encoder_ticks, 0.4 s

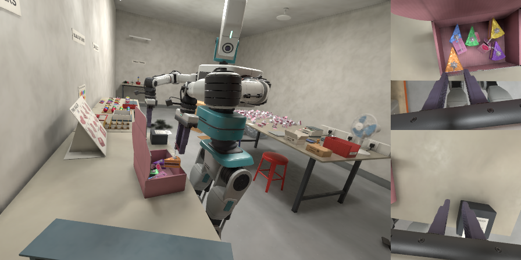R joints 86 78 -96 125 84 -82 50, 349 -332 900, 0 0 -100, -4 -100 0, 29. L joints 91 37 -98 139 80 -86 108, 289 117 922, 9 1 -100, 8 -100 0, 37. Torso joints 384. Base. Camera 547 786 1236, -41 -86 -29, -91 39 13
3027,2931,957,3471,3000,1110,2617,29,3083,2467,932,3629,2956,1070,3271,37,384,0,0,2048

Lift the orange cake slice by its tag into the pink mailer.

3027,2931,957,3471,3000,1109,2617,29,3045,2465,897,3617,2894,1087,3267,36,384,0,0,2048
